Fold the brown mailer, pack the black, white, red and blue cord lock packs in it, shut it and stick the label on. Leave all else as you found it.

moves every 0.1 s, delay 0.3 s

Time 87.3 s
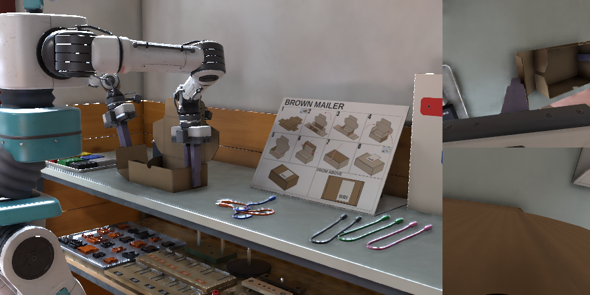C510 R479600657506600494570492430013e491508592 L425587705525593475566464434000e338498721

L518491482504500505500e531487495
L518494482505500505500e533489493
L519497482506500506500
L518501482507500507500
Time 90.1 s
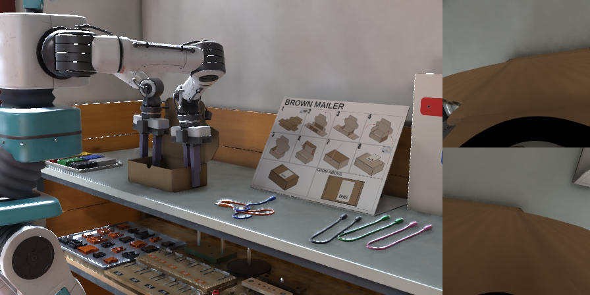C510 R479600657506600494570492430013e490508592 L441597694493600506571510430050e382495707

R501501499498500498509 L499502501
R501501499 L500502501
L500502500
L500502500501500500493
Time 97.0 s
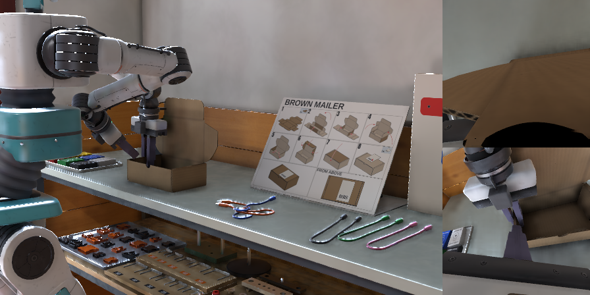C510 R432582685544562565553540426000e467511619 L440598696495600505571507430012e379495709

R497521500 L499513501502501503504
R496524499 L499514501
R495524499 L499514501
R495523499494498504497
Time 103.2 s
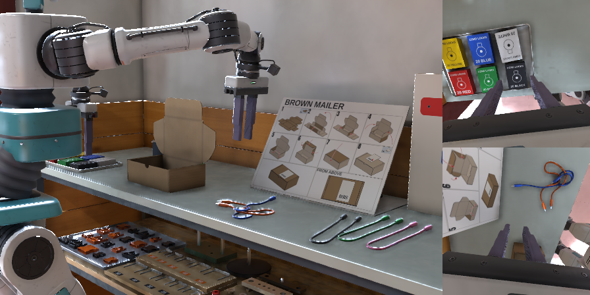C510 R514562641493600506428499431032e498491565 L379588727498600502572502430068e310497715

L503523503498501498500
L502525502
L501521501
L500512500
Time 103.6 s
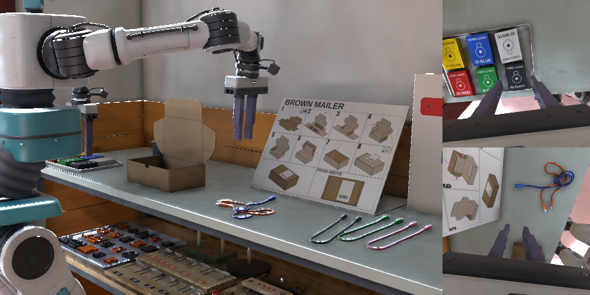C510 R514562641494600506428499431032e498491565 L379592728499600501572501430068e311498716

hold
L500501500
hold
L500500500500500500496
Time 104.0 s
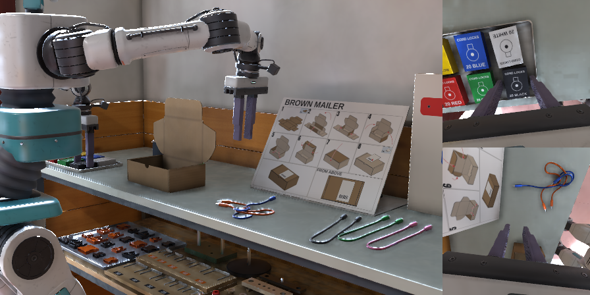C510 R514562641494600506428499431032e498491565 L380599728500600500571500430068e313499717

hold
hold
hold
L500500500500500500496
hold
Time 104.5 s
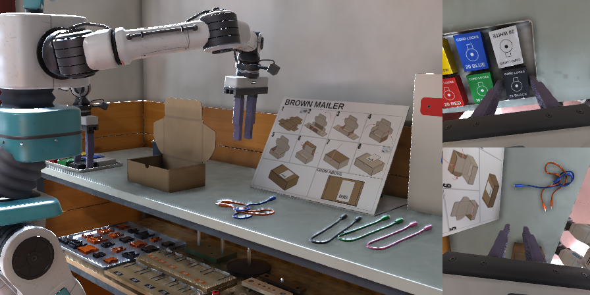C510 R514562641494600506428499431032e498491565 L380599728500600500571500430068e313500717

L500500500500500500496
hold
L500500500500500500496
hold
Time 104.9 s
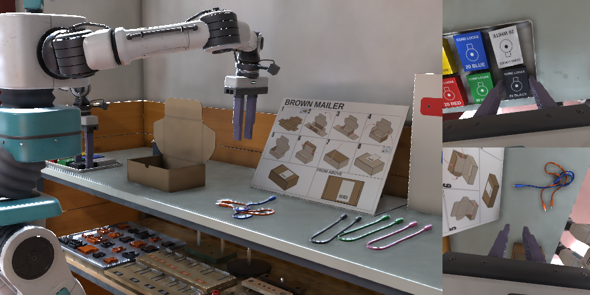C510 R514562641494600506428499431032e498491565 L380599728500600500571500430057e313500717

L500497500500500500496
L500479500
L502459499
L508451494
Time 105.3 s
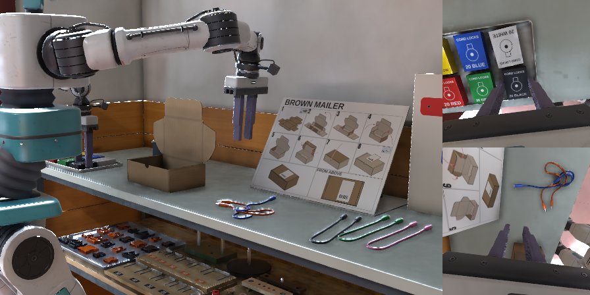C510 R514562641494600506428499431032e498491565 L380599728500600500571500430055e313499717

L515454488
L528466479
L541480469499501500500
L547492464e548484510
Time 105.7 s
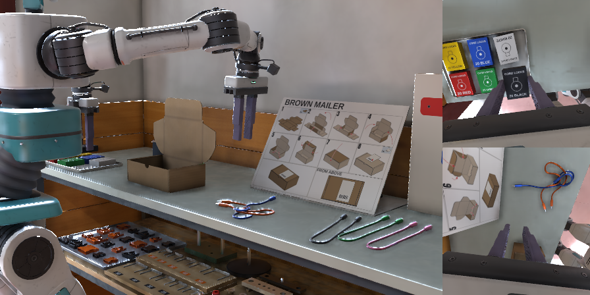C510 R514562641494600506428499431032e498491565 L383579725500600500571500430055e310495715

L549499463
L549500463500501499500
L550501463
L550501462499501499500e557495495
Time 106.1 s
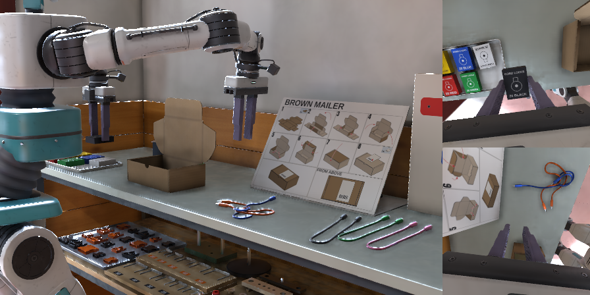C510 R514562641494600505428499431032e498491565 L403574710500600500570500429055e331489719

L550501462e557495490
L549501463500501499500e557498485
L549500463
L550500463500501499500
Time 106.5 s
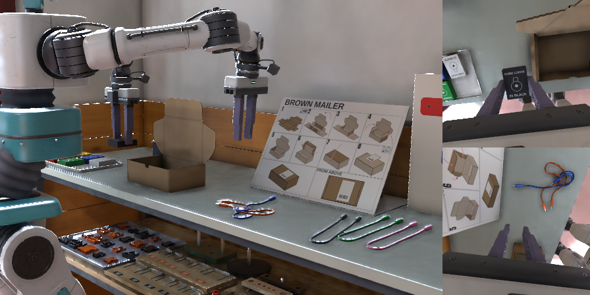C510 R514562641494600505428499431032e498491565 L425574694500600499569500428055e357487717

L549501463
L549502463500501499500
L546505465500501499500
L533520475e533514473
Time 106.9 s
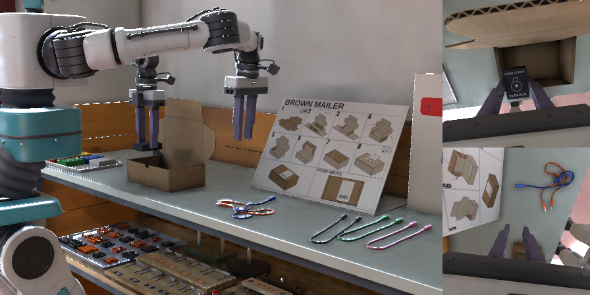C510 R514562641494600505428499431032e498491565 L447575677499600500569500427055e381488707

L519535487e520518483
L508543496
L502543501
L500535502
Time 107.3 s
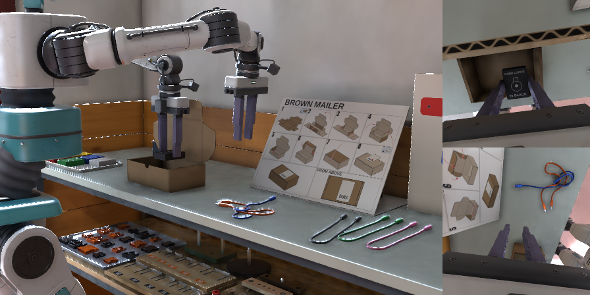C510 R514562641494600506428499431032e498491565 L462583665499600500568500427055e396495695

L500525501
L500513500
hold
hold
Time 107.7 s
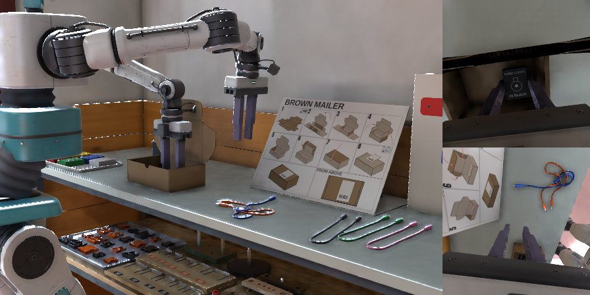C510 R514562641494600506428499431032e498491565 L463599665500600499568499427055e398504693

L499501501500500500510
L499501501500500500509
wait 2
L500497500
L500477500
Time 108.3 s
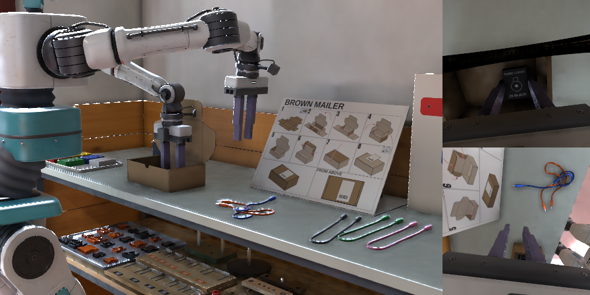C510 R514562641494600506428499431032e498491565 L463600665500600500568500427065e398505693

L500457501
L498448503
L492451508
L478467524
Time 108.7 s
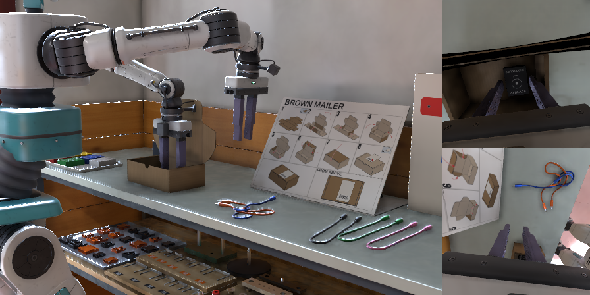C510 R514562641493600506428499431032e498491565 L463593665500600500568499427064e398502694

L464485540500498500500
L458496548e454491533
L457500549500498501500e454494528
L457501549500497501500e451498525
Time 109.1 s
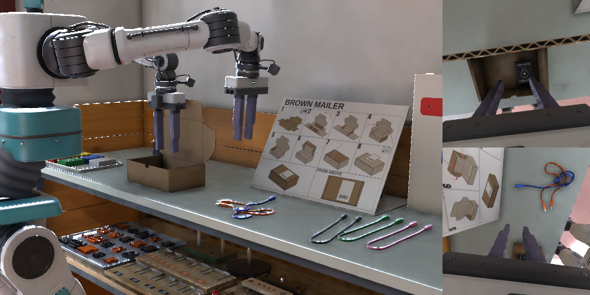C510 R514562641493600506428499431032e498491565 L453575675501600500569499427064e385490704

L456501550e451500521
L456501549500498501500e450502517
L457501548500497501500e452501512
L457501549
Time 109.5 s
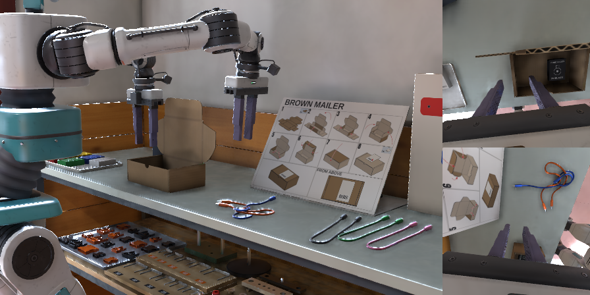C510 R514562641493600506428499431032e498491565 L437575695501600500571499430064e369488714

L457500549500498501500
L457500549500497501500
L457501548
L459506546501498501500e468504498
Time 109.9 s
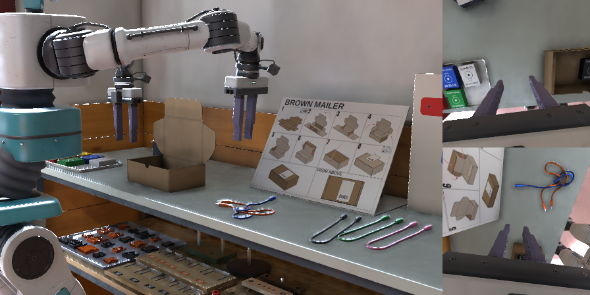C510 R514562641493600506428499431032e498491565 L415575719501600499573499432064e341490720

L464514541501498500500
L475526529
L485534516501499501500
L495523507
